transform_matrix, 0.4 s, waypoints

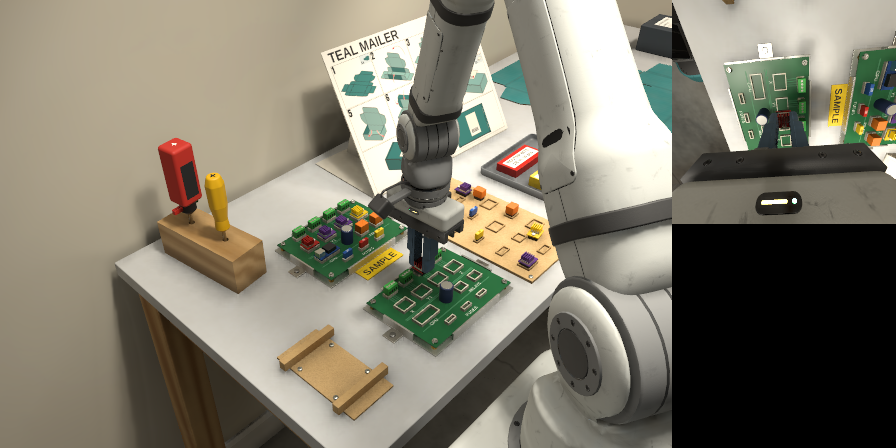R 437 -205 76, 0 -1 -100, 100 0 0, 15. Base. Camera -37 409 715, 59 -55 -59, -70 -71 -4
matrix: -0.002 1.000 0.002 0.437 1.000 0.002 -0.007 -0.205 -0.007 0.002 -1.000 0.076; gripper: 0.015
base: 0.000 0.000 0.000

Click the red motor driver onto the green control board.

matrix: -0.003 1.000 0.001 0.433 1.000 0.003 0.000 -0.160 0.000 0.001 -1.000 0.050; gripper: 0.000
